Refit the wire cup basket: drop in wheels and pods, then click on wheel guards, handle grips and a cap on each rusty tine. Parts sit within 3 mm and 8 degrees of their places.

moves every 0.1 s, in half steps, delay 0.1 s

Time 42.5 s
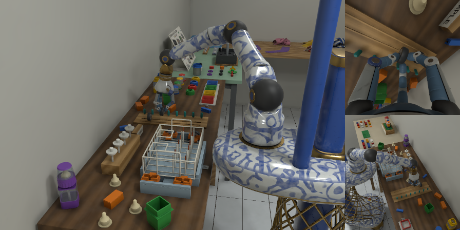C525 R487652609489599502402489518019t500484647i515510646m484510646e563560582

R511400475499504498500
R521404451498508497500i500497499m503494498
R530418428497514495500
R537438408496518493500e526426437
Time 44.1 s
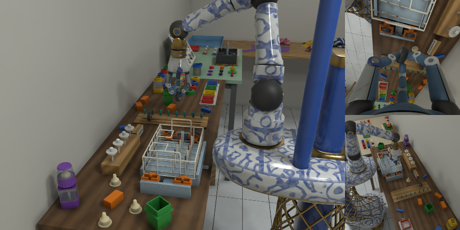C525 R506617562500600500412500548019t500484647i516509646m484510646e578522542

R502498478500506500500
R504498454500514500500
R505498424500522500500
R505498403500530500500
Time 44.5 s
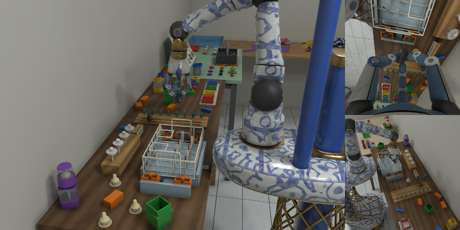C525 R506616555500600500416500554019t500484647i516509646m484510646e578521537

R505500391499534498500e502484427
R505502384499536498500e515494473
R502502382500540500500
R493500375500544500500
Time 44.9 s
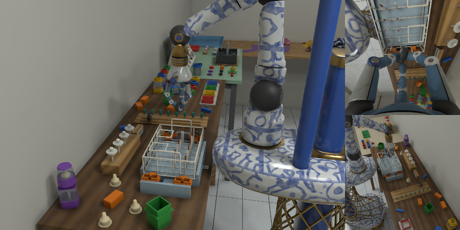C525 R507617528500600502436499577019t500484647i516509646m484510646e579517522

R479502369500546500500
R465504373503550501500
R451504378505552501500
R441506380507554501500
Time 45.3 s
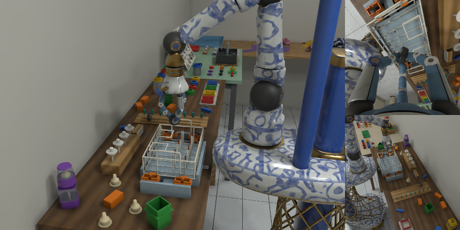C525 R501617504501600505463496593019t500484647i516509646m484510646e573516511

R433510386508554502500e441530372
R431516392509552504500e444544373
R438536407507548505500e446552386
R450560432506540506500
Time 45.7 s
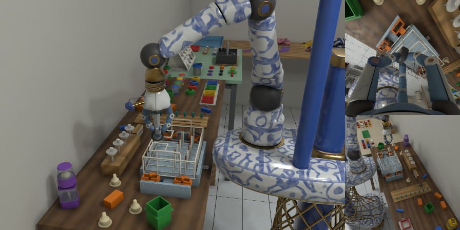C525 R487621480503599512501488599019t500484647i516509646m484510646e560523484

R466578464503526505500
R484588488502512503500
R497580506499506503500
R500564512
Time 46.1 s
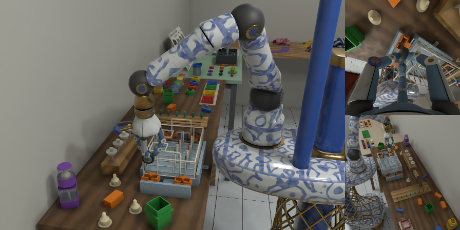C525 R481640474503599514519485597019t500484647i516509646m484510646e548535468

R500552512
R501544511
R501526506
hold
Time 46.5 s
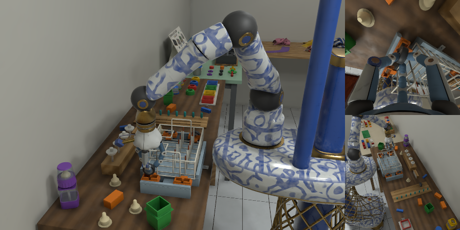C525 R481650476503599514519486597019t500484647i516509646m484510646e544538466

hold
hold
hold
R503500501494504501500
R505504501490508503500
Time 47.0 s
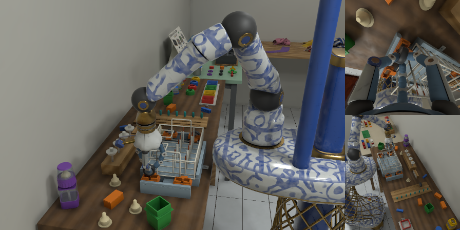C525 R481650476503599513519487597019t500484647i516509646m484510646e544538466

R504510502490508503500
R504514502494506501500
R501510502503504498500
R501506502514502497500
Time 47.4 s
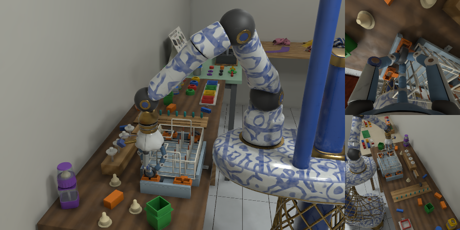C525 R482652476502600508525492597019t500484647i516509646m484509646e544537469

R500506500512500498500
R500506500
R501508502
R501510502
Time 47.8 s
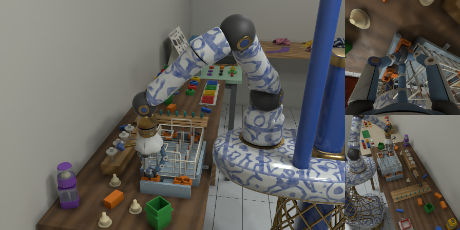C525 R482654476503599514525486596019t500484647i516509646m484508646e543540465

R500514500
R500516500
R500510500
hold
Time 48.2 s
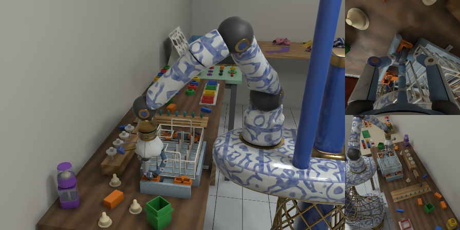C525 R482656476503599514525486596019t500484647i516509646m484508646e542541464

hold
R500500500504500500500t500503499i500499500m502499500
R500500500506500499500t500499500i499500500m500499500
R500502500508500498500i501500500m499500500
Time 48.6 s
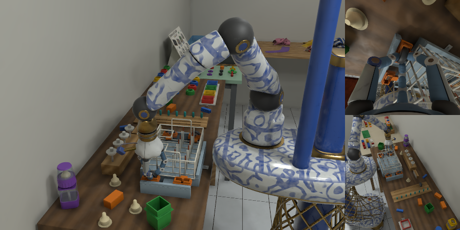C525 R482656476504599516525484596019t500484647i516510646m484509647e542542463

R500502500508500498500t500498500i502500500m498500500
R501500497509500500500t500498500i503501500m498501500
R501500497509500500500t500497500i503501500m497502500
R499500498508500498500t500490499i507504500m493504500
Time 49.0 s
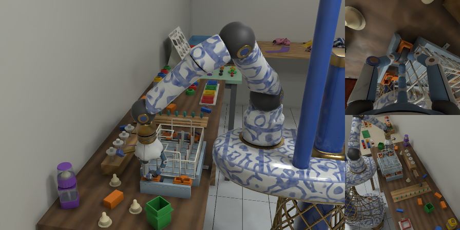C525 R482656476505597523525477594025t500481647i518511646m482510647e543545459

R498500497508500498500i507504500m495503500
Rt500495499
Ri502501500
Rt500501500i499499500m500501500
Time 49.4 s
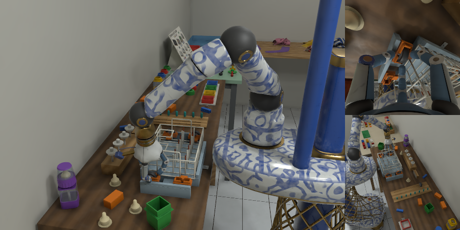C525 R482656476506596526525473593039t500473646i524515646m477512647e543546457

hold
R500496500t500496500i502501500m497503500
R500480496t500491500i508504500m492505500
R499458489
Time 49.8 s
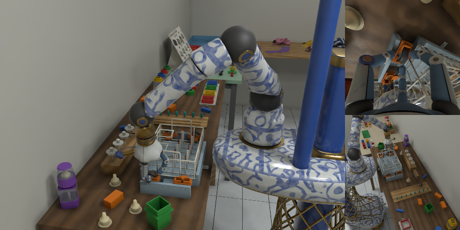C525 R482656475506596526525473593041t500471646i525514646m475514647e543546458

R496430481
R495410482500498500500t500498500
R491402505499488498500
R490406538497478495500
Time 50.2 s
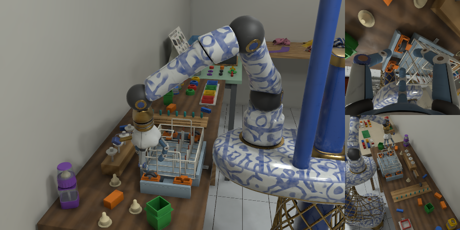C525 R481639472505597526523474594056t500464646i531518646m469518647e548540461

R488442580494468494500
R488486613493462495500
R489508626493460495500e483478558
R489516626494460494500
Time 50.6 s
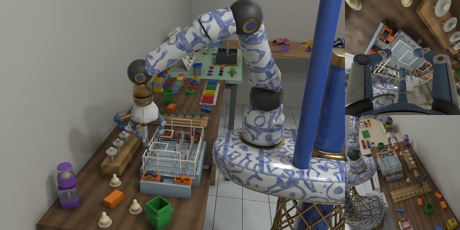C525 R478630495503598521494479598056t500464646i531518646m469518647e548530476

R489518626495458496500
R489518626495458499500
R491518625495458499500
R490516623496458498500
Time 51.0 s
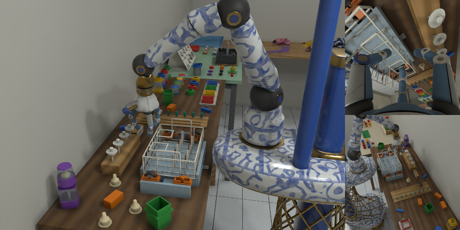C525 R477634519500599517467484593056t500464646i531518646m469518647e543529487

R490518623496458498500
R491518625495458499500
R490518628496458500500
R490518628496458500500
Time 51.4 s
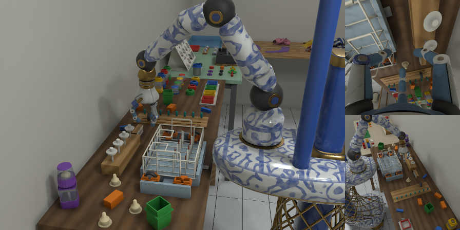C525 R474639549497599512437489576056t500464646i531518646m469518647e533531506

R490518628496458500500
R490518628497458502500
R491518625499458503500
R491518625499458503500
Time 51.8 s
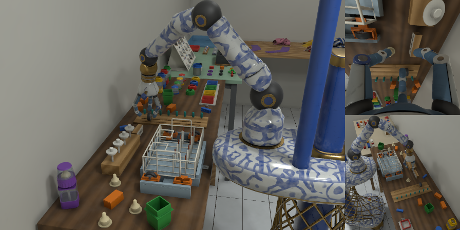C525 R472642573494600508418491556056t500464646i531518646m469518647e528536520

R490518628498458504500
R489520626498460504500e483558592
R492522611499464503500
R493524594499468503500
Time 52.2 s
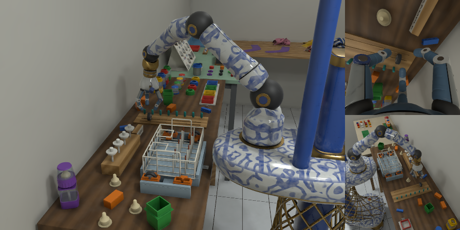C525 R470647603491600503404491526056t500464646i531518646m469518647e524550545

R496528562500480504500
R497532531502490503500
R498520508
R498506501
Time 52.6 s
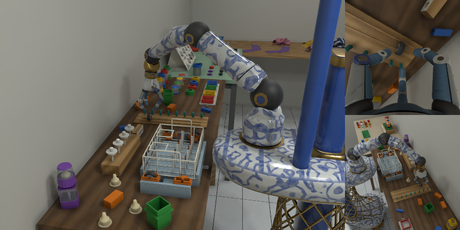C525 R470653612489599502402489516056t500464646i531518646m469518647e523557553

R500500500500500500500
hold
hold
hold
R499516498500502500500t500505500i496498500m505497500
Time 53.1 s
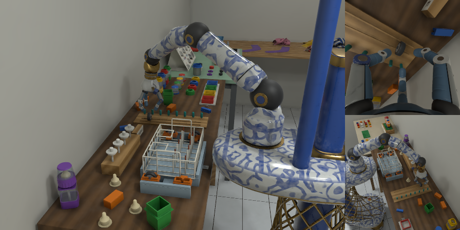C525 R470653612489599502402489516056t500464646i531518646m469518647e523557553

R499534498
R499540498500502500500
R502532499t500504500i496498500m505497500
R502520499t500504500m505497500
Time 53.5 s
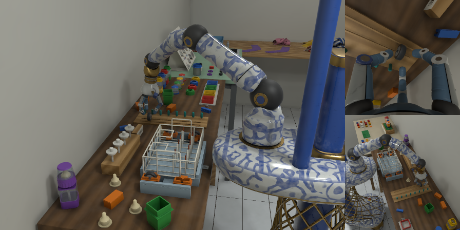C525 R469659612490599502402490517047t500469646i528516646m473515647e522560554

Rt500504500i496498500m505497500
Rt500504500i496498500m505497500
Rt500504500m505497500
Rt500504500i496498500m505497499
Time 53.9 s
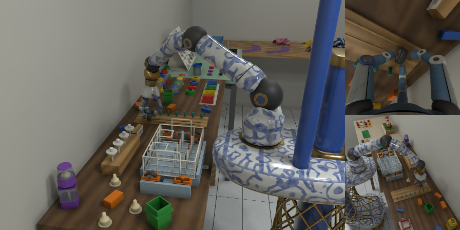C525 R470662611490599502402489518036t500474646i524514646m479512647e521561555

Rt500504500i497498500m505497499
Rt500504500i496498500m504497500
Rt500504500i496498500m504498500
Rt500504500i496498500m504498500
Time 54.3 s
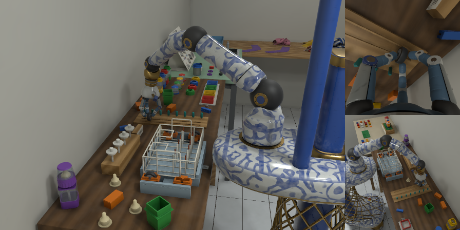C525 R469662611490599502402489518026t500479646i520512646m485509646e521561555

Rt500504500i496498500m504498500
Rt500499500i496497500m500499500
Rt500502499i498498499m502498498
Rt500505498i497497498m505496497
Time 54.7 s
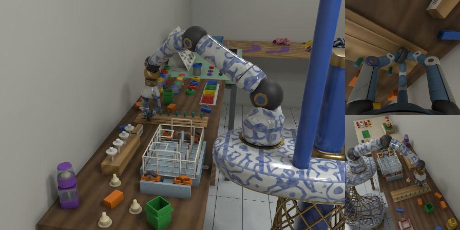C525 R470661611490599502402489518020t500481647i516510647m487508647e521561555

Ri499499499m504497498
R500496500i499499499
R500478500i499498499m503496498
R501456495500502500500
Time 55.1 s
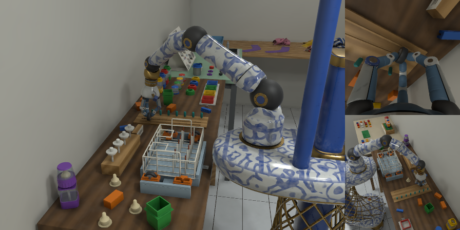C525 R469661611490599502402489518017t500482647i515509646m489508646e522560554

R508440470500508500500m502496498
R514436444499516498500
R522442414499526498500
R529454394498534497500
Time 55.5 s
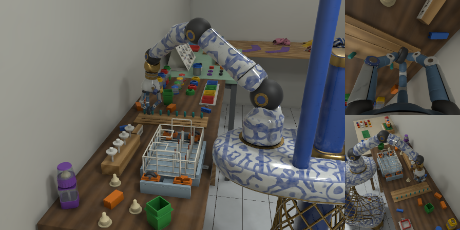C525 R471650605489599502403489524017t500482647i515509646m489508646e524551548

R532460383500536496500
R531464381500536496500i500498500m501495499
R531466381498536497500
R531468381498538497500
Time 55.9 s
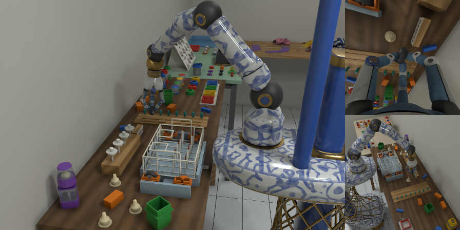C525 R478640578492600505414490550017t500481647i515509646m488507646e534532525

R532468378498538497500e549458419
R532466378498536497500
R531466381499536498500
R531468381501538497500
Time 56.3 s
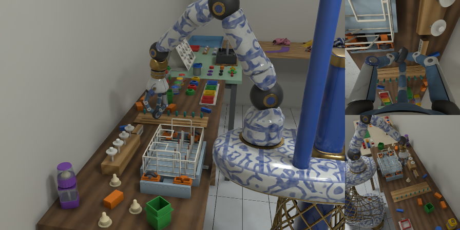C525 R484633552494600507431491572017t500481647i515509646m488507646e547523510

R533468380501538497500
R532466378501538497500
R531466381499538498500
R531466381499538498500
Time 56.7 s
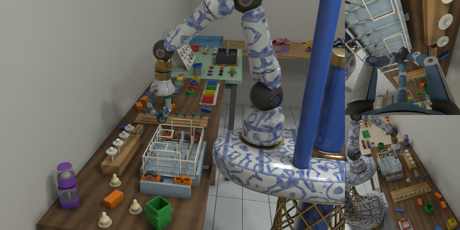C525 R491626526496599509454490588017t500481647i515509646m488507646e561518505

R531466381502536499500
R530466379502536499500
R531466381502536499500
R531466381502538499500
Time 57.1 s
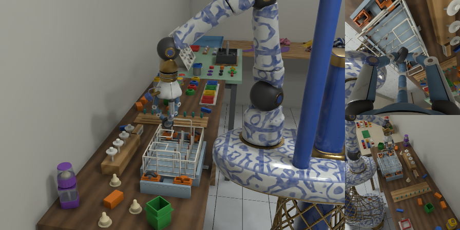C525 R498618501499599512480488597017t500481647i515509646m488507646e569517505

R531470381500538500500
R531478381500536500500
R530512395502534499500
R529552417503530501500
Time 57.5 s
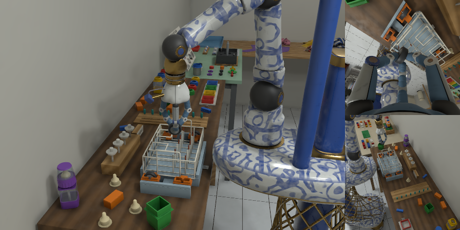C525 R504613475501599513507487599017t500481647i515509646m488507646e569518499

R518590460500520500500
R511612499t500505498i501497500m502497499
R505610518498502501500
R505594520
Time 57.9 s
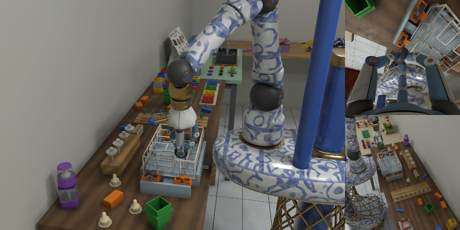C525 R508633469503599514519485597017t500481647i515508646m489507646e561521489

R503570517e473518465
R501548513
R501526506
hold
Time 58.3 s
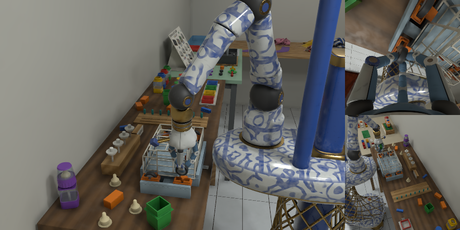C525 R508647471503599514519486597017t500481647i515508646m489507646e557524484

hold
hold
hold
R503508501497498499500
R504518502496496500500
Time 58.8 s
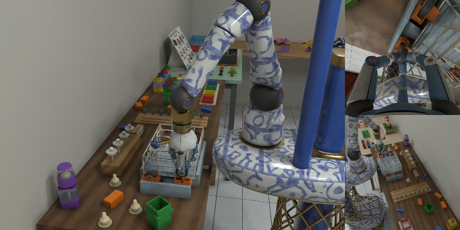C525 R508648471502599513519486597017t500481647i515508646m489507646e556524483

R503520501i500499500m501495499
R502518499
R501514502502500499500
R501506506504500500500
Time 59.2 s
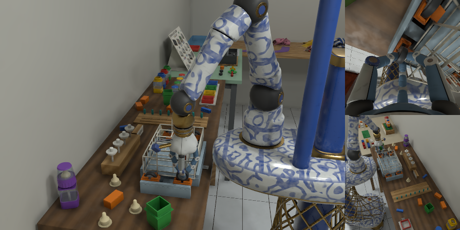C525 R509652472502599512517488598017t500481647i515509646m489507646e554526482

R500504504
R501506502
R500514500
R500520500
